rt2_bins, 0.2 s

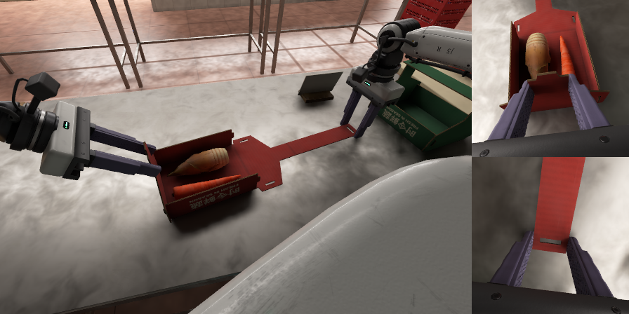R 353 -629 12, 0 0 -100, 98 -22 0, 50. L 479 -77 115, -16 -70 -70, -98 22 0, 49. Base. Head -35 49. Camera 133 -45 465, 54 -38 -75, -58 -82 0

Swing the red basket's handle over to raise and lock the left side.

0 128 128 128 128 128 128 170 128 128 128 128 128 128 171 128 128 128 128 128
